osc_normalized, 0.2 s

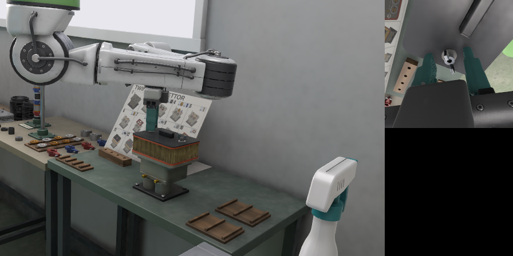R 751 99 1000, 0 0 -100, -79 -61 0, 40. Base. Camera -104 -782 1306, 75 62 -24, 65 -75 8

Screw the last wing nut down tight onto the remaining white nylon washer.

[0.001, -0.001, -0.002, 0.000, 0.000, 0.645, 0.14, 0.000, 0.000, 0.000]
